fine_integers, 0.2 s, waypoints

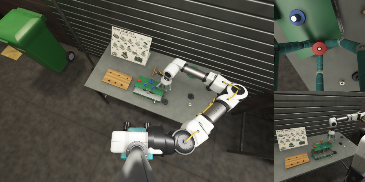R 444 -215 170, 0 0 -100, 30 -95 0, 26, tips 0 -19 199, 17 10 199, -17 11 199. Base. Camera 34 -8 1149, 36 1 -93, 3 -100 -1
44371,-21499,16970,31022,4831,-59,2569,0,-1881,19878,1658,959,19870,-1661,1073,19888,0,0,0

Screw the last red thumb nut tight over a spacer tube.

44374,-21509,16998,30994,-5133,-86,1088,0,-419,19409,-163,-98,19177,40,-188,19206,3,-17,-2
